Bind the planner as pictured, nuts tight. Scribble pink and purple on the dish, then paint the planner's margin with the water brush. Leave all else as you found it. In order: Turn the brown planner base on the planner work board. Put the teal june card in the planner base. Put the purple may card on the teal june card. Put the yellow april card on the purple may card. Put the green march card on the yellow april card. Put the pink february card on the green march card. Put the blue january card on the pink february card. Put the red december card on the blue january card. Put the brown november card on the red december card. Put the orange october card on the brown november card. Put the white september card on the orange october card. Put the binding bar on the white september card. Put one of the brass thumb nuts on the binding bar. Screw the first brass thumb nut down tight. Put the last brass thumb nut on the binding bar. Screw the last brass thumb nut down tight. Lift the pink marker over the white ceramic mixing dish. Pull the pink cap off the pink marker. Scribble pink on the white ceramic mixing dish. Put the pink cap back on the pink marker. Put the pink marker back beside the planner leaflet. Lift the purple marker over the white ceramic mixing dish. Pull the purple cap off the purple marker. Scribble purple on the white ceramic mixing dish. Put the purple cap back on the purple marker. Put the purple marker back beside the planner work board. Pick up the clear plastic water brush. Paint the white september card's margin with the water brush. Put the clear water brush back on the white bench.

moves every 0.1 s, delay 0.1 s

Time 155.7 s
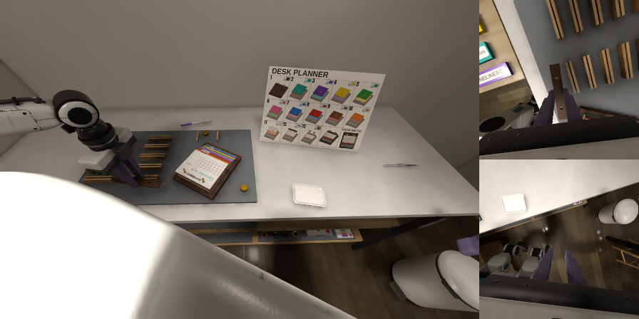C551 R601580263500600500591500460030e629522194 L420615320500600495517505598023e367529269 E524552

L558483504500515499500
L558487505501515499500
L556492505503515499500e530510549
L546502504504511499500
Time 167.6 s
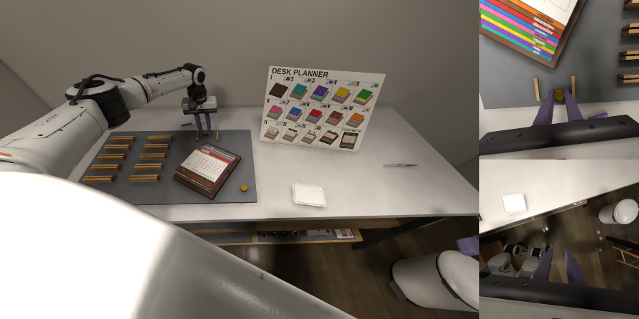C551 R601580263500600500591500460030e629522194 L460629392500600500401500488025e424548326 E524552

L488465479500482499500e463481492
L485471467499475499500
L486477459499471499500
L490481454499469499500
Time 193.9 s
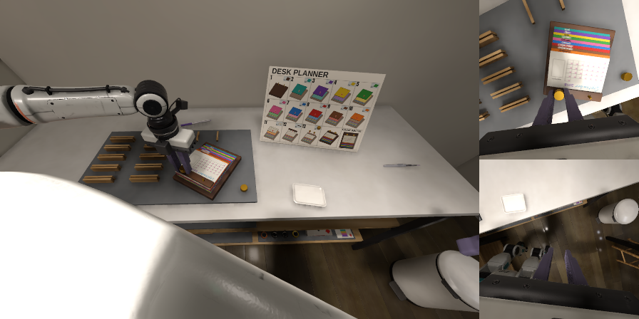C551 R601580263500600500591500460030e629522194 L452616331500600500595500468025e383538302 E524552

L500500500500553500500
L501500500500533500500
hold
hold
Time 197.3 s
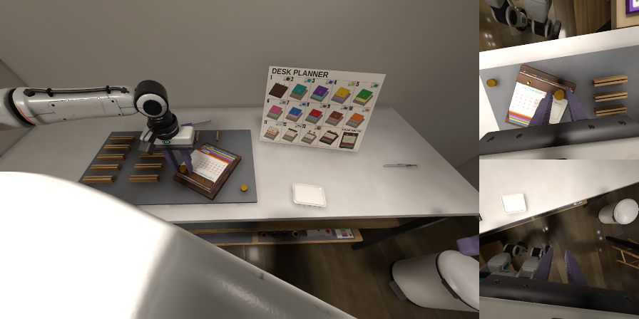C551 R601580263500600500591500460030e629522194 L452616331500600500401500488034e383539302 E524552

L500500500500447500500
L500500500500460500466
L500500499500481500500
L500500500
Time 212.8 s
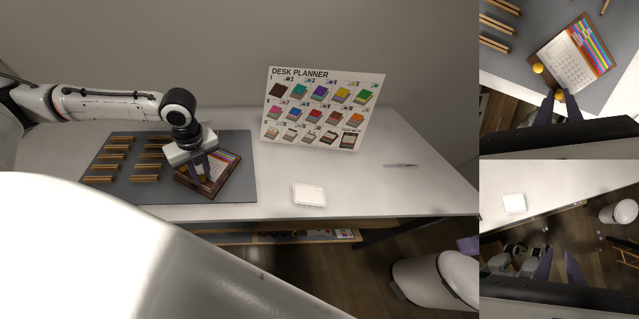C551 R601580263500600500591500460030e629522194 L469615322500600500589499545025e395540313 E524552

L500501500500556500500
L500501500500557501500
L500501501500557501500
L500501501500556500500
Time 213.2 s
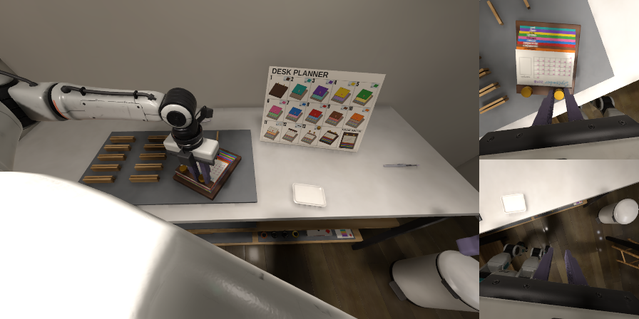C551 R601580263500600500591500460030e629522194 L469615322500600500592500461025e395539313 E524552

L500500501500556500500
L500500501500552500500e502496501
L500500500500532500500
L501500500500511500500
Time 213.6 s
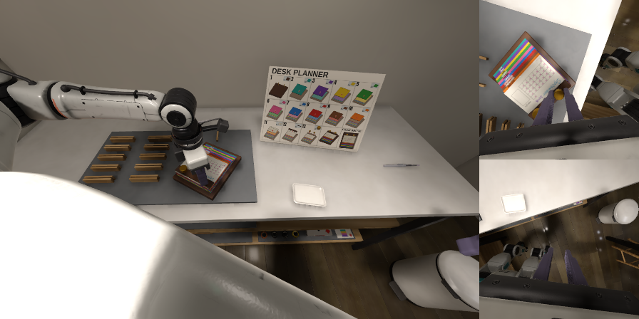C551 R601580263500600500591500460030e629522194 L469615322500600500535500406025e395538313 E524552

hold
hold
L500501500500500500510
L500501500500500500509
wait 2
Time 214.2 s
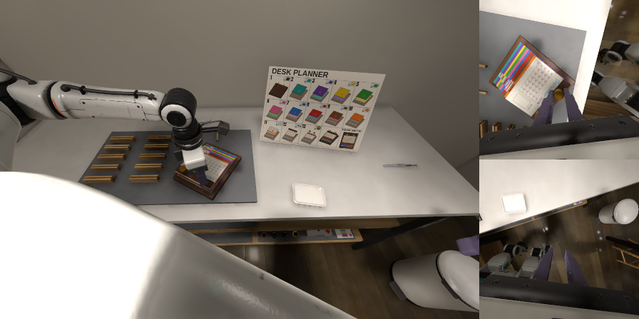C551 R601580263500600500591500460030e629522194 L469615322500600500534500406025e395538313 E524552

hold
L500500500
L500500500500496500500
L500500500500476500500
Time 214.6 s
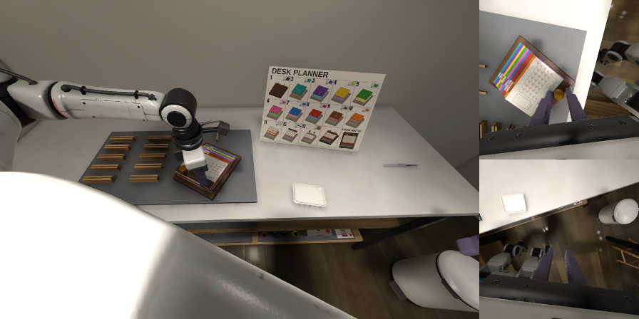C551 R601580263500600500591500460030e629522194 L469615322500600500534500406034e395538313 E524552

L500500500500454500500
L500500500500445500500
L500500500500443500500
L500500500500443500500e500500500
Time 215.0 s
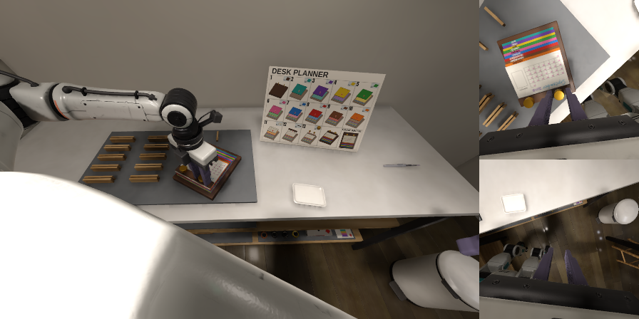C551 R601580263500600500591500460030e629522194 L469615322500600500586500449034e395539313 E524552

L500500500501443500500
L501500500501443500500
L500500500500443500500
L500500500500443500500e499499500
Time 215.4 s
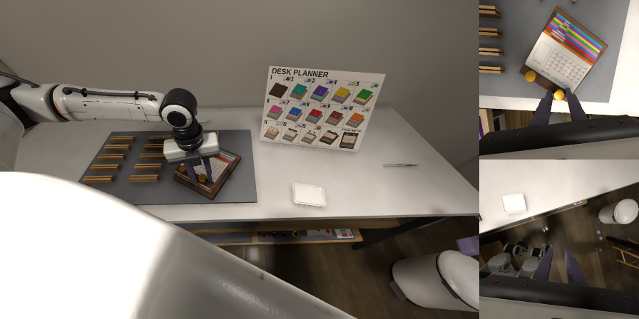C551 R601580263500600500591500460030e629522194 L469615322500600500590500544034e395541313 E524552

L500500500500443500500
L501500500500443500500
L501500500500443500500
L500500500500443500500
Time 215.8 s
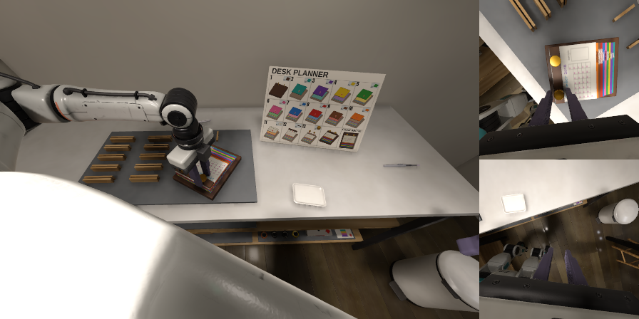C551 R601580263500600500591500460030e629522194 L469615322500600500534500594034e395541313 E524552

L500500501501443500500e500500500
L499500500500443500500
L500500500500443500500
L500500500500443500500
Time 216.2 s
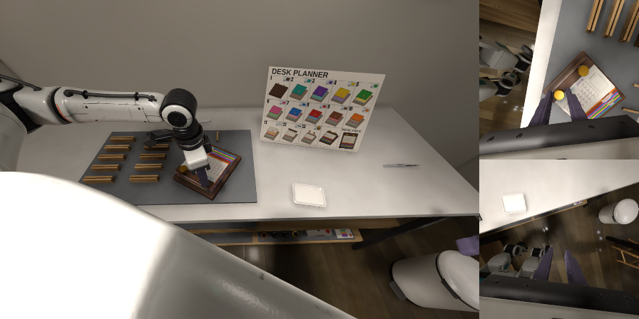C551 R601580263500600500591500460030e629522194 L469616322500600500440500580034e395542313 E524552

L500500500500443500500e500501500
L500500500500443500500
L500500500500443500500
L500500500500443500500
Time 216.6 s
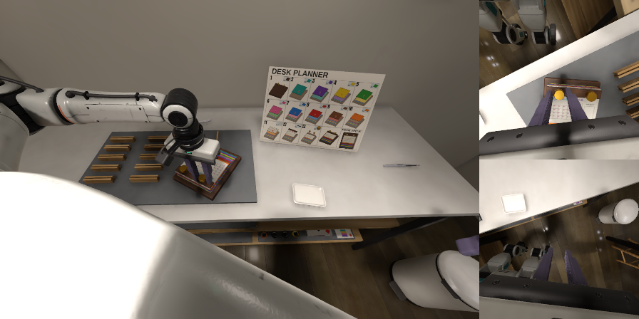C551 R601580263500600500591500460030e629522194 L469615322500600500401500516034e395543313 E524552

L500500500500443500500e499499500
L499500500500444500500
L499500500501444500500
L500500500501443500500
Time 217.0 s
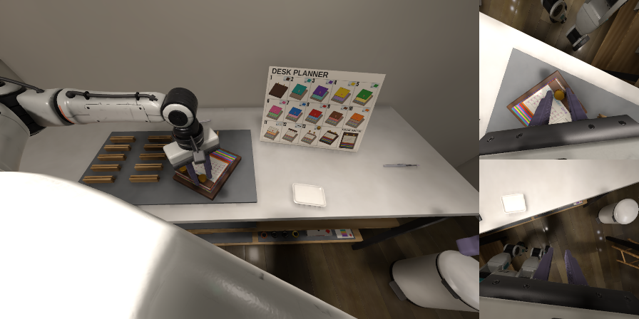C551 R601580263500600500591500460030e629522194 L469615322499600500424499435034e395543313 E524552

L500500500500447499466
L500500500500467499500
L500500500500489500500
hold
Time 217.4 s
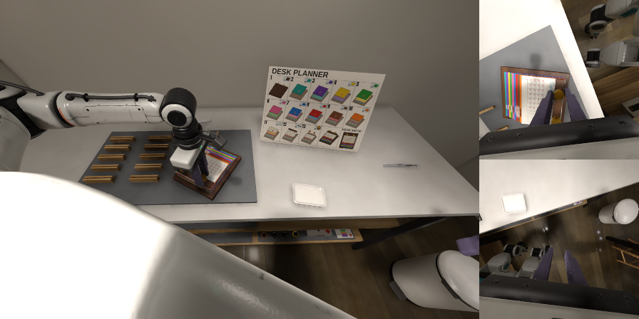C551 R601580263500600500591500460030e629522194 L469615322500600500477500403025e395545312 E524552

hold
hold
L501500500500504500500
L501500500500524500500e500496501
L501500500500546500500
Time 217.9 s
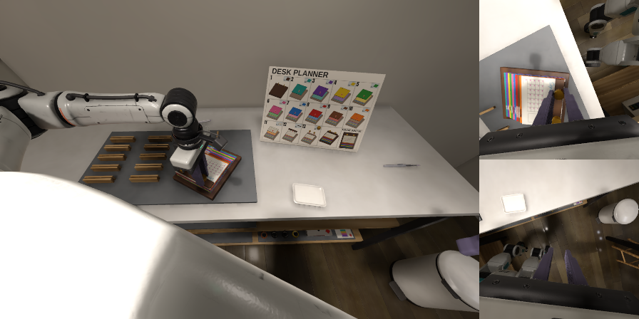C551 R601580263500600500591500460030e629522194 L469615322500600500462500408025e395544312 E524552

L501500500500556500500
L501500500500557500500
L501500500499557500500
L501500500499557500500e500496501
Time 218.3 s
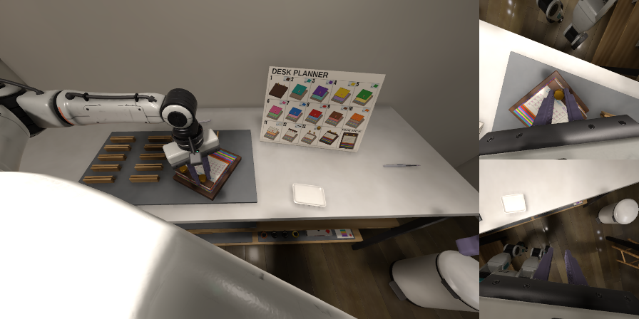C551 R601580263500600500591500460030e629522194 L469615322500600500405500469025e395544312 E524552

L501500500500557500500
L501500500500557500500
L501500500500557500500
L501500500500557500500e500496501
